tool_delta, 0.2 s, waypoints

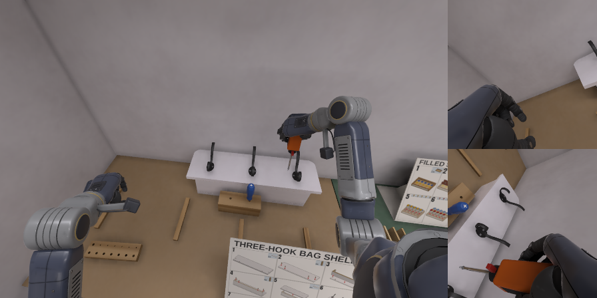R 248 457 496, 30 86 42, -92 14 37, 36, tips 3 21 123, 21 70 125, 5 72 125, -12 65 122, -28 67 109. L -293 491 294, -5 97 26, 20 26 -95, 13, tips 15 -27 124, 15 -67 126, 6 -43 74, -10 -41 66, -22 -39 60. Base. Camera 1707, 0 71 70, 100 0 0

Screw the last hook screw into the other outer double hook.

R471434559500495512485t511537488i499477492m500486495r500500499l500500500 L500500500500500499501t500500500i500500500m500500500r500500500l500500500 B500500500
